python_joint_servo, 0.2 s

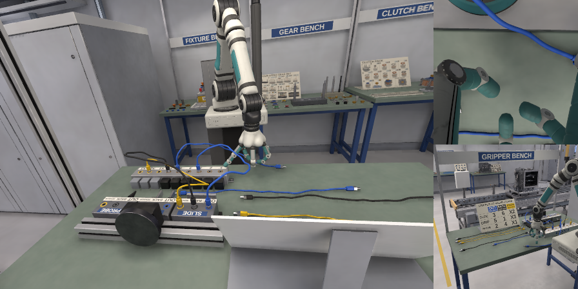R joints -18 17 132 0 30 -15, 423 121 51, 0 0 -100, 83 55 0, 33, tips 0 -24 133, 113 -37 129, 14 20 133, -14 20 133, -111 -36 131. Torso joints 659. Base. Camera 1152 87 473, -90 -14 -41, -10 99 -11
arm.servo_j([-0.322, 0.301, 2.307, -0.004, 0.531, -0.259])
arm.gripper.move(0.033)
arm.move_thumb(0.000, -0.024, 0.133)
arm.move_index(0.113, -0.037, 0.129)
arm.move_middle(0.014, 0.020, 0.133)
arm.move_ring(-0.014, 0.020, 0.133)
arm.move_little(-0.111, -0.036, 0.131)
torso.move(0.659)
base.move(0.000, 0.000, 0.000)

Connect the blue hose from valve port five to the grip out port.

arm.servo_j([-0.318, 0.298, 2.311, -0.005, 0.531, -0.585])
arm.move_middle(0.014, 0.019, 0.133)
arm.move_ring(-0.015, 0.020, 0.133)
arm.move_little(-0.114, -0.037, 0.128)
